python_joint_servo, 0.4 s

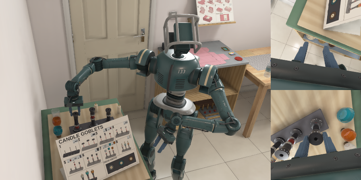R joints 76 67 -75 77 -95 91 -27, 483 -481 1028, -1 0 -100, 58 -81 -1, 37. L joints 59 41 -75 117 -132 70 39, 456 73 974, 40 -30 -87, -59 -81 1, 42. Torso joints 486. Base. Camera 1506 424 2115, -75 -36 -56, -45 89 3
right.servo_j([1.330, 1.175, -1.311, 1.340, -1.664, 1.591, -0.466])
right.gripper.move(0.037)
left.servo_j([1.029, 0.709, -1.316, 2.046, -2.298, 1.230, 0.684])
left.gripper.move(0.042)
torso.move(0.486)
base.move(0.000, 0.000, 0.000)

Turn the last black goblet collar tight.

right.servo_j([1.305, 1.172, -1.275, 1.339, -1.681, 1.600, 0.390])
right.gripper.move(0.027)
